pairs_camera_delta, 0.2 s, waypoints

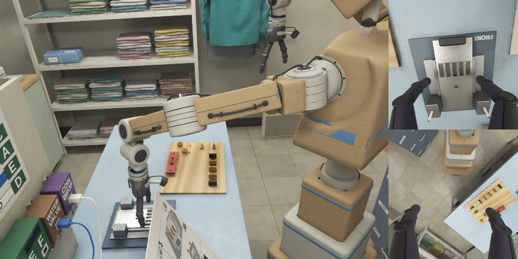R 305 -249 1167, 6 86 50, -74 37 -56, 126, tips 0 -74 146, 0 74 147. L -160 267 1002, 5 86 50, -4 50 -86, 90, tips 0 54 146, 0 -53 146. Base. Camera 780, -5 -86 -50

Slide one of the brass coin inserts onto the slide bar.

R: position x=+0 y=+0 z=+0 rotation rx=+0.0 ry=+0.0 rz=+0.1 | L: position x=+18 y=-18 z=+9 rotation rx=+0.4 ry=+6.9 rz=+3.9 grip=+1 thumb thumb_x=+0 thumb_y=+0 thumb_z=+0 index index_x=+0 index_y=+0 index_z=+0 | base forward=+0 left=+0 turn_left=+0.0
